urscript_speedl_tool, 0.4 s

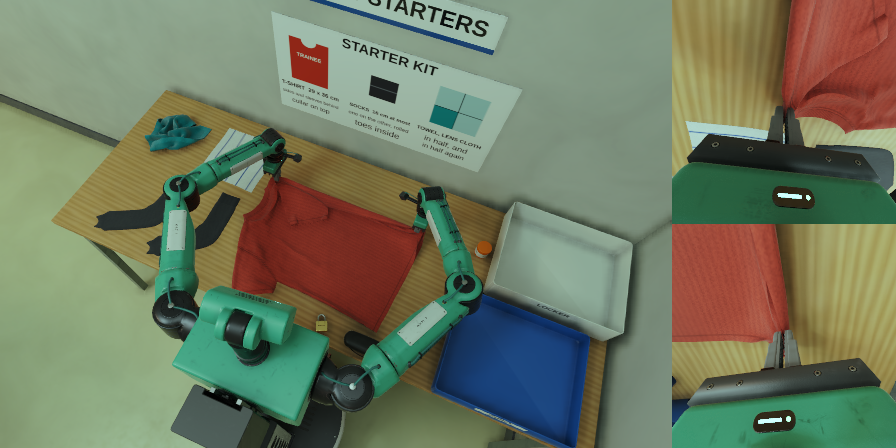R 345 1402 754, -2 100 -3, 38 4 92, 4. L -196 1403 978, -1 100 -5, -40 -5 -92, 4. Base. Camera 2303, 2 88 48, 100 -3 0

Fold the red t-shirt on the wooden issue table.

speedl(in_tool([-0.003, 0.069, 0.066, 0.00, 0.00, 0.00]), a=5) # right
rq_move(247) # right
speedl(in_tool([-0.001, -0.069, 0.063, 0.02, 0.00, -0.01]), a=5) # left
rq_move(252) # left
set_base([0.000, 0.000, 0.000])
